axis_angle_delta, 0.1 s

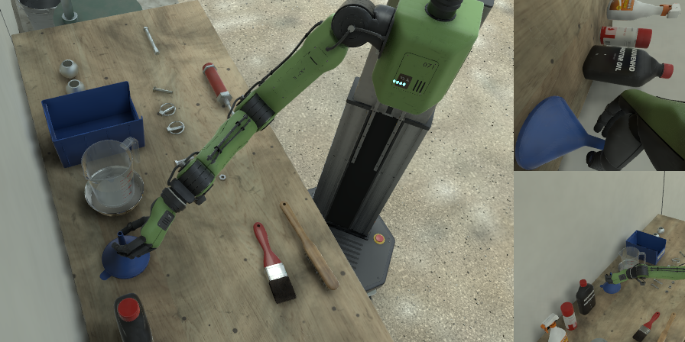R 645 -491 93, 34 -79 -51, 92 39 0, 30, tips 15 25 124, 21 70 125, 4 71 125, -13 72 122. Camera 1081 -104 1173, -56 -13 -81, -36 93 10

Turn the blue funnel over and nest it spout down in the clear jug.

position: 0.0 0.0 0.0; rotation: -0.59 -0.05 -0.80 0.1; gripper: 3.2; thumb: 0.0 0.0 0.0; index: 0.0 -0.1 0.0; middle: 0.0 -0.2 0.0; ring: 0.0 -0.3 0.0
